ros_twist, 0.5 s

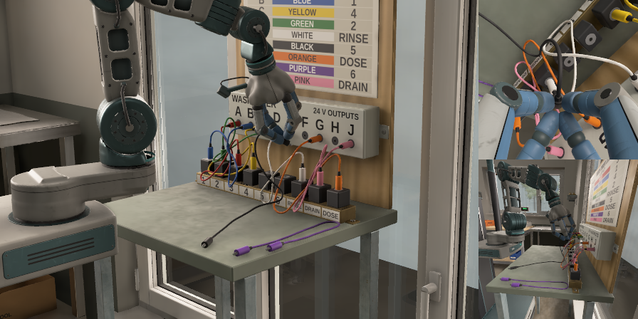R 559 -147 178, 39 0 -92, 92 -3 39, 9, tips 0 -18 156, 18 0 156, 0 10 153, -9 0 153. Base. Camera -643 -1367 523, 64 73 -23, 75 -66 -2

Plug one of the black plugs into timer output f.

twist: {linear: {x: 0.083, y: 0.066, z: -0.008}, angular: {x: -0.64, y: -0.63, z: 0.96}}
gripper: {position: 0.000}
thumb: {thumb_x: 0.000, thumb_y: 0.000, thumb_z: 0.000}
index: {index_x: 0.000, index_y: 0.000, index_z: 0.000}
middle: {middle_x: 0.000, middle_y: 0.000, middle_z: 0.000}
ring: {ring_x: 0.000, ring_y: 0.000, ring_z: 0.000}
cmd_vel: {linear: {x: 0.000, y: 0.000}, angular: {z: 0.000}}
